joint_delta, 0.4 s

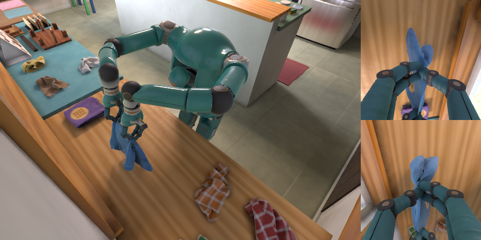R joints 95 30 -60 76 -98 96 62, 529 -2 1045, 14 5 -99, -99 -4 -14, 0, tips 0 -4 141, 12 5 144, -12 6 144. L joints 104 53 -82 90 -82 81 59, 529 129 1046, 16 -3 -99, 99 2 16, 0, tips 0 6 142, 12 -8 145, -12 -6 144. Torso joints 486. Base. Camera 743 674 1761, -44 -50 -74, -75 67 0

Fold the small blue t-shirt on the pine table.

R523507508505507516502500t500519488i500482491m500483492 L521508510505507519508500t500479488i500518491m500516492
